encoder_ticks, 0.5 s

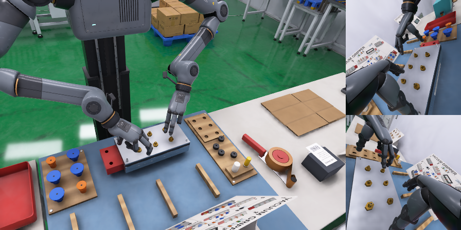R joints 15 52 -66 120 13 -39 36, 406 -45 133, 2 9 -100, 70 71 8, 96, tips 16 -13 122, 29 106 123, 6 106 125, -13 40 67. L joints -6 67 -56 130 3 -31 42, 346 141 131, 2 -7 -100, -77 63 -6, 96, tips 17 13 122, 29 -102 125, 6 -107 124, -13 -40 66. Torso joints 859. Base. Camera 937 -230 821, -62 39 -68, 46 88 9
2222,2643,1297,3418,2194,1602,2459,96,16,-13,122,29,106,123,6,106,125,-13,40,67,1982,2815,1416,3522,2077,1693,2523,96,17,13,122,29,-102,125,6,-107,124,-13,-40,66,859,0,0,2048

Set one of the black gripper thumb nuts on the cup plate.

2261,2713,1305,3472,2276,1603,2431,78,16,2,124,28,94,125,6,94,125,-13,40,67,2052,2883,1402,3511,2177,1746,2485,71,17,-6,124,28,-90,125,6,-92,124,-13,-40,67,859,0,0,2048
